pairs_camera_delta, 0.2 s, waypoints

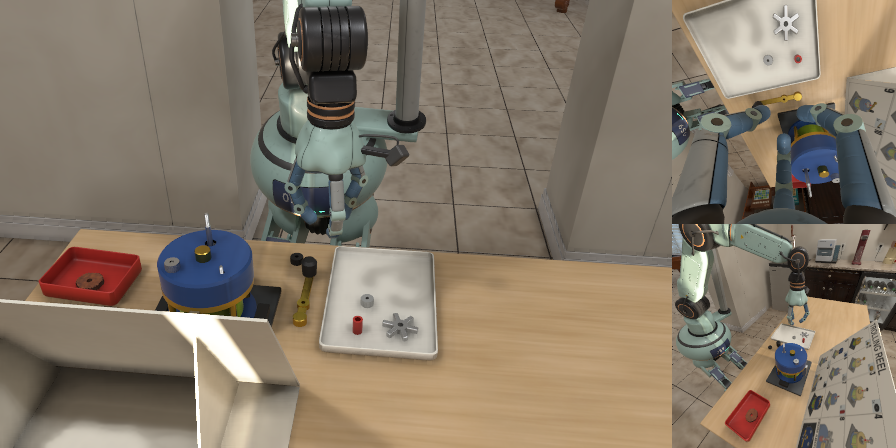R -10 -9 866, -2 83 56, -75 36 -55, 36, tips 0 -27 146, 22 13 146, -23 13 147. Base. Camera 661, 0 -82 -57

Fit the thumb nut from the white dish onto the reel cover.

position x=+39 y=+27 z=+32 rotation rx=+0.6 ry=-22.6 rz=-15.7 grip=+1 thumb thumb_x=+0 thumb_y=+0 thumb_z=+0 index index_x=+0 index_y=+0 index_z=+0 middle middle_x=+0 middle_y=+0 middle_z=+0
